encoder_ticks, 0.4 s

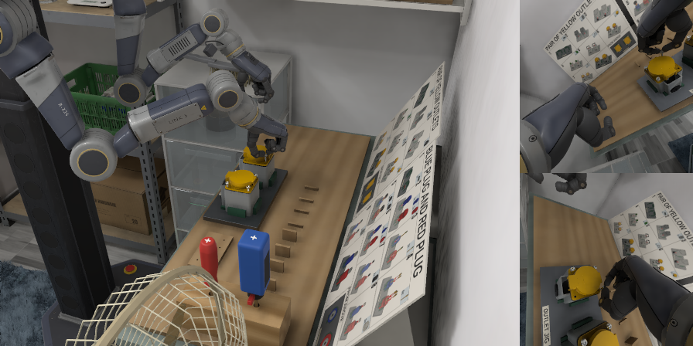R joints -17 28 -17 80 18 -71 -16, 495 76 115, 0 0 -100, 64 76 0, 0, tips 18 35 107, 19 54 108, 7 43 70, -10 41 62, -21 40 56. L joints 36 -1 -18 124 10 -87 -15, 400 261 162, 0 0 -100, -100 0 0, 6, tips 18 -32 107, 18 -62 108, 6 -44 74, -10 -40 66, -22 -39 59. Torso joints 665. Base. Camera 817 -887 743, -28 78 -55, 95 33 -1
1856,2364,1858,2964,2249,1236,1866,0,18,35,107,19,54,108,7,43,70,-10,41,62,-21,40,56,2454,2032,1846,3460,2166,1055,1877,6,18,-32,107,18,-62,108,6,-44,74,-10,-40,66,-22,-39,59,665,0,0,2048

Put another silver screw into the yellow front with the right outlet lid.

1858,2356,1858,2962,2249,1244,1861,0,17,38,106,20,51,107,7,43,70,-10,41,62,-21,40,56,2454,2032,1846,3460,2166,1055,1877,6,18,-32,107,18,-62,108,6,-44,74,-10,-40,66,-22,-39,59,665,0,0,2048
